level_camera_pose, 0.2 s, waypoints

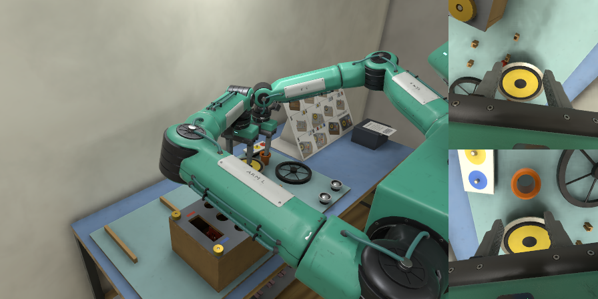R 124 625 1047, -4 100 -5, 84 0 -54, 60. L 51 578 917, 3 100 3, -85 1 52, 60. Base. Camera 716, 0 51 86, 100 0 0
R531656512496600495584500446060 L513644479503600503415501552060 B500500500

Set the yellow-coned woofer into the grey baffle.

R531656512497600495584500446060 L513654483503600504416500554060
